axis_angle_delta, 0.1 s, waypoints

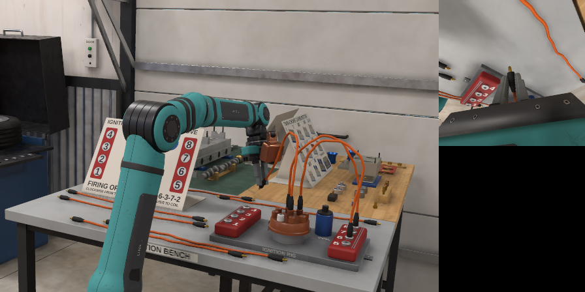R 739 -102 117, -17 -26 -95, 84 -55 0, 15. Base. Camera -795 -722 539, 87 45 -18, 46 -88 5

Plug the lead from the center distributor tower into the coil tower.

position: -3.6 -7.9 2.4; rotation: -0.82 0.50 0.29 15.7; gripper: 0.0
